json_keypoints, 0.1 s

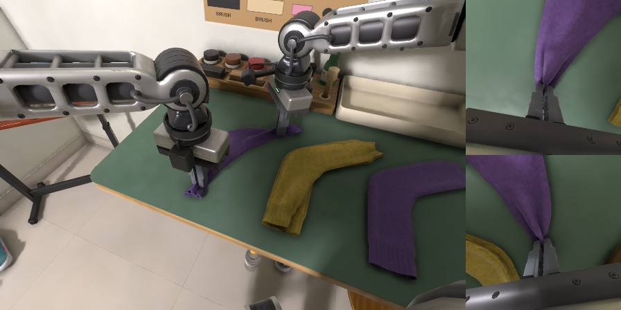R 477 -234 794, 0 1 -100, 100 -4 0, 4. L 381 -24 794, -1 -1 -100, -59 -80 1, 4. Base. Head -15 48. Camera 115 -20 1150, 65 -17 -74, -26 -97 0
{"right": {"points": [477.2, -234.3, 914.2, 465.4, -233.0, 794.2, 489.4, -234.0, 794.3]}, "left": {"points": [381.8, -23.5, 914.3, 373.9, -33.9, 794.4, 388.2, -14.6, 794.2]}, "base": [0.0, 0.0, 0.000], "head": [-0.261, 0.839]}

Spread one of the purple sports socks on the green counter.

{"right": {"points": [477.4, -234.3, 916.2, 464.6, -233.0, 796.2, 490.4, -234.0, 796.2]}, "left": {"points": [381.0, -23.7, 917.3, 372.5, -34.4, 797.4, 387.8, -13.7, 797.2]}}
